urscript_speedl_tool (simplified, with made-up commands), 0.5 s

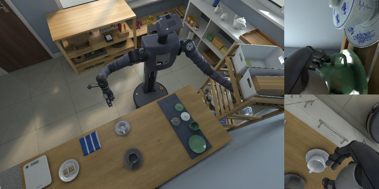R -245 998 414, 39 32 -86, -14 95 29, 24, tips 15 28 124, 24 67 126, 6 66 126, -10 41 66, -22 39 59. L 1016 1195 603, 36 78 51, -88 9 47, 65, tips 15 -7 124, 21 -85 126, 3 -88 126, -12 -86 122, -27 -89 109. Base. Camera 1201, 1 89 45, 100 -1 0

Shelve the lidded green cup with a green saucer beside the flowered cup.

right: speedl(in_tool([0.000, 0.000, 0.000, 0.00, 0.00, 0.00]), a=5)
right: rq_move(191)
right: set_thumb([0.000, 0.000, 0.000])
right: set_index([0.000, 0.000, 0.000])
right: set_middle([0.000, 0.000, 0.000])
right: set_ring([0.000, 0.000, 0.000])
right: set_little([0.000, 0.000, 0.000])
left: speedl(in_tool([0.004, 0.001, 0.005, -0.01, 0.00, 0.01]), a=5)
left: rq_move(122)
left: set_thumb([0.000, 0.010, 0.002])
left: set_index([0.000, -0.005, 0.000])
left: set_middle([0.001, -0.003, 0.002])
left: set_ring([0.000, 0.000, 0.000])
left: set_little([0.000, 0.000, 0.000])
set_base([0.000, 0.000, 0.000])
